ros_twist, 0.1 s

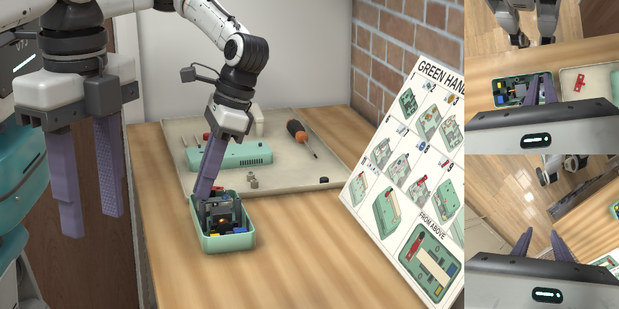R 323 -330 236, 0 0 -100, 52 85 0, 49. L 385 148 53, -33 -8 -94, -25 97 0, 12. Base. Camera 529 -1031 574, -7 93 -36, 100 6 -3

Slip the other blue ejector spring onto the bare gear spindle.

right_twist: {linear: {x: 0.000, y: 0.000, z: 0.000}, angular: {x: 0.00, y: 0.00, z: 0.00}}
right_gripper: {position: 0.049}
left_twist: {linear: {x: 0.001, y: -0.001, z: -0.007}, angular: {x: 0.00, y: 0.00, z: 0.00}}
left_gripper: {position: 0.027}
cmd_vel: {linear: {x: 0.000, y: 0.000}, angular: {z: 0.00}}
